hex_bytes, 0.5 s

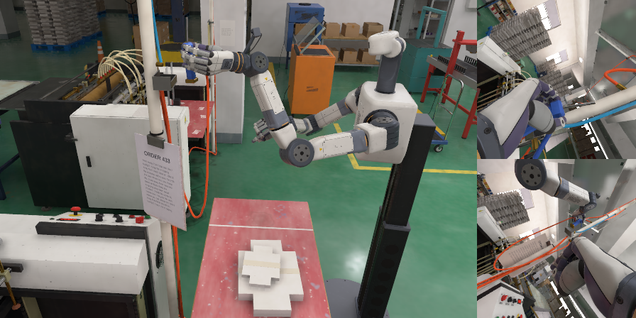R 76 649 1378, -82 40 -40, -7 -78 -62, 0, tips 21 44 80, 18 47 124, 6 44 74, -10 40 66, -22 39 60. L -143 220 1103, -94 -29 17, 19 -5 98, 34, tips 15 -21 124, 21 -69 126, 4 -72 126, -12 -64 122, -27 -88 110. Base. Camera 1957, 1 47 88, 100 -2 0

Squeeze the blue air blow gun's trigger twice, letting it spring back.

801805800800800800FFF80080080080080080080080080080080080080080080034DB4573F3BE6948C1CAD800800800800800800800800800800800800800800800800800800
